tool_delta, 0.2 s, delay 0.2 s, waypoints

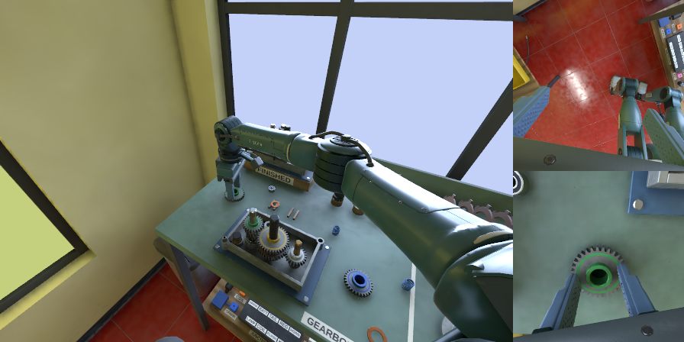R -71 471 513, 0 100 0, -28 0 -96, 44. L -445 227 60, 0 100 -1, 94 0 34, 110. Base. Head -20 38. Camera 497, 0 61 79, 100 0 0

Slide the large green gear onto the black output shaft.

R500501503500500500460 L499501499500501500500 B500500500
